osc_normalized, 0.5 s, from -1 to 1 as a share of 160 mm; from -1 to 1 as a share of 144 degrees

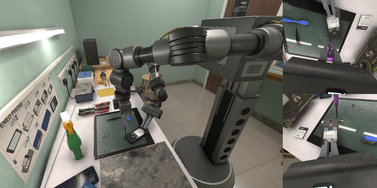R 537 125 29, 57 54 -62, 68 -73 0, 8. L 638 163 121, 0 0 -100, -16 99 0, 15. Camera 636 651 521, -14 -87 -48, -99 16 0

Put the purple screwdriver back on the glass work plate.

[0.000, 0.000, 0.000, 0.000, 0.000, 0.000, 0.84, -0.004, 0.007, -0.042, 0.000, 0.000, -0.115, 0.99]
